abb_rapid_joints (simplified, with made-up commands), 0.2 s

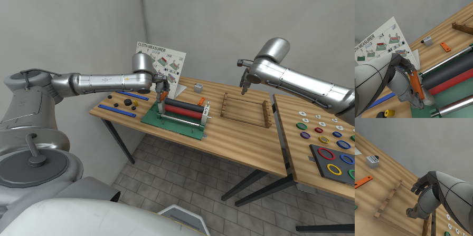R joints 78 43 -65 96 53 -80 70, 757 -97 183, 0 0 -100, 100 0 0, 50, tips 13 18 134, 25 84 135, 6 84 135, -11 84 131. L joints 54 75 -56 125 50 -71 72, 628 300 129, 0 -5 -100, -100 -6 1, 79, tips 9 6 134, 26 -89 135, 7 -90 135, -11 -47 60. Torso joints 695. Base. Camera 130 29 544, 64 24 -73, 35 -94 0
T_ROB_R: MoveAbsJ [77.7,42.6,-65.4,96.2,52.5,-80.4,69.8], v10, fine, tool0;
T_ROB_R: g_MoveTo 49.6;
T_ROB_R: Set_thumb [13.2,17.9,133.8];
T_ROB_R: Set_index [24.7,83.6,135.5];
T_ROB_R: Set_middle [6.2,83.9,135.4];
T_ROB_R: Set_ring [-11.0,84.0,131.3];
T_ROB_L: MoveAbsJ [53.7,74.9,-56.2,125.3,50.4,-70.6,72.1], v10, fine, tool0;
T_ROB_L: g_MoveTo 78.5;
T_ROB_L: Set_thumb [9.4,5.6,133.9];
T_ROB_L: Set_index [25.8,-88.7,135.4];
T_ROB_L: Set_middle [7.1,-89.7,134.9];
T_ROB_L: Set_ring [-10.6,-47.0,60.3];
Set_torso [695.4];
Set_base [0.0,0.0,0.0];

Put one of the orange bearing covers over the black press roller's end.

T_ROB_R: MoveAbsJ [77.7,42.7,-65.3,96.3,52.6,-80.5,69.9], v10, fine, tool0;
T_ROB_R: Set_thumb [12.8,17.2,133.8];
T_ROB_R: Set_index [24.7,83.4,135.5];
T_ROB_R: Set_middle [6.2,84.0,135.4];
T_ROB_R: Set_ring [-11.0,83.7,131.2];
T_ROB_L: MoveAbsJ [52.6,74.5,-56.6,125.5,48.6,-70.0,72.8], v60, fine, tool0;
T_ROB_L: g_MoveTo 63.5;
T_ROB_L: Set_thumb [9.4,-24.8,136.9];
T_ROB_L: Set_index [24.0,-72.7,133.4];
T_ROB_L: Set_middle [6.4,-74.3,132.0];
T_ROB_L: Set_ring [-10.6,-46.3,60.6];
Set_base [-0.1,0.0,0.0];
